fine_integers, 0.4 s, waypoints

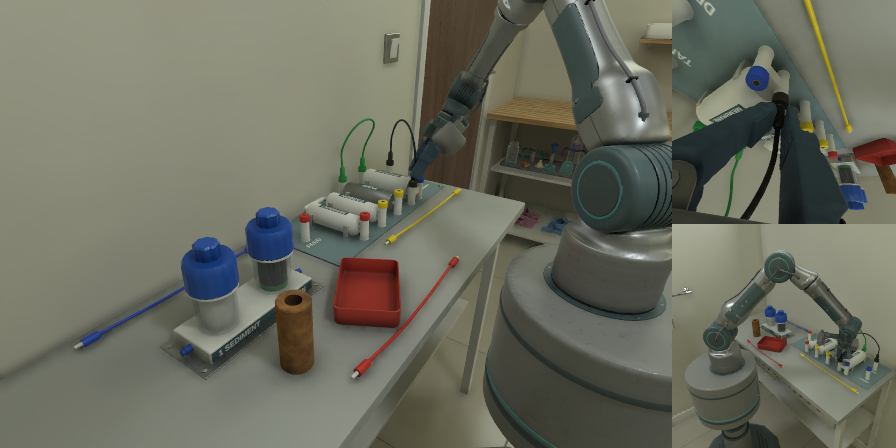R 595 -110 98, 16 46 -87, -88 46 8, 11. Base. Camera -206 664 508, 75 -48 -46, -54 -84 0
59455,-10964,9823,-13869,23351,4569,1137,0,0,0

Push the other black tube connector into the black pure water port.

59455,-10676,7792,-13927,23544,4574,0,12,-6,0
